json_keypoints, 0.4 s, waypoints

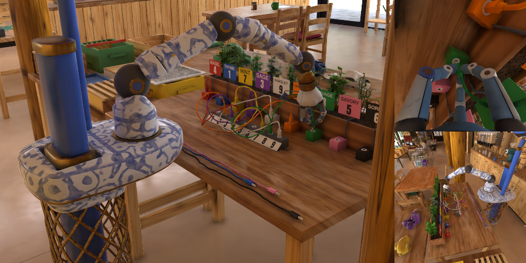R 707 -171 894, 30 1 -96, 96 0 30, 6, tips 0 -14 144, 8 4 145, -9 5 145. Base. Camera -515 -1207 1505, 52 77 -38, 82 -57 -4
{"arm": {"points": [671.5, -172.3, 1008.8, 694.3, -170.7, 890.3, 719.5, -170.6, 898.1], "thumb": [0.0, -14.2, 144.4], "index": [8.5, 4.2, 144.5], "middle": [-8.7, 4.7, 144.8]}, "base": [0.0, 0.0, 0.000]}

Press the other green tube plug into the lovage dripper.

{"arm": {"points": [672.3, -172.7, 1000.2, 680.9, -171.2, 877.3, 734.7, -170.9, 894.0], "thumb": [0.0, 14.4, 124.5], "index": [-27.7, -16.1, 107.6], "middle": [27.5, -15.7, 107.8]}}
